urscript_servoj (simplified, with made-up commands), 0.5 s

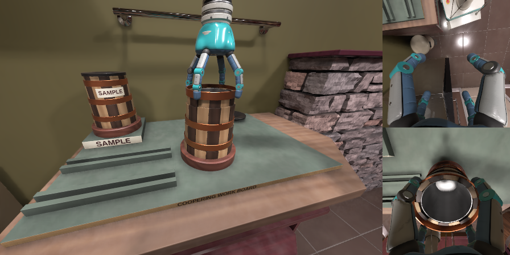R joints 88 62 -75 109 -80 87 33, 436 -216 202, 0 1 -100, -85 -53 -1, 117, tips 0 -67 125, 65 0 124, 0 64 124, -64 0 124. L joints 89 101 -66 130 -64 93 -102, 311 362 284, 1 -1 -100, -88 -47 0, 101, tips 0 58 123, 57 0 123, 0 -57 124, -58 0 123. Torso joints 451. Base. Head -24 26. Camera 159 -38 256, 82 -37 -43, -41 -91 0
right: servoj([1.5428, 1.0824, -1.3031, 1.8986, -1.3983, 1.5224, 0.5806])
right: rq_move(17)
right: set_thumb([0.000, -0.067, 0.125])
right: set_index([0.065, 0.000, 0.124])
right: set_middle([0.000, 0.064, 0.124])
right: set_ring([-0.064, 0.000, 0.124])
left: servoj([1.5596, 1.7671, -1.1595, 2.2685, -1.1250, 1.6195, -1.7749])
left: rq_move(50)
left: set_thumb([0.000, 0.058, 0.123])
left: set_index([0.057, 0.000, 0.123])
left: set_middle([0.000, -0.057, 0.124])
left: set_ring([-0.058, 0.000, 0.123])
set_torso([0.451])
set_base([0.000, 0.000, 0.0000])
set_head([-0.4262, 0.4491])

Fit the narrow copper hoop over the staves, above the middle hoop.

right: servoj([1.5109, 1.0708, -1.3578, 1.9029, -1.4417, 1.4585, 0.5809])
right: rq_move(47)
right: set_thumb([0.000, -0.045, 0.128])
right: set_index([0.023, 0.002, 0.123])
right: set_middle([0.000, 0.022, 0.123])
right: set_ring([-0.022, 0.000, 0.123])
left: servoj([1.5613, 1.7614, -1.1589, 2.2651, -1.1248, 1.6227, -1.7719])
left: rq_move(49)
left: set_middle([0.000, -0.057, 0.123])
left: set_ring([-0.058, 0.000, 0.124])
set_base([0.000, 0.000, 0.0003])
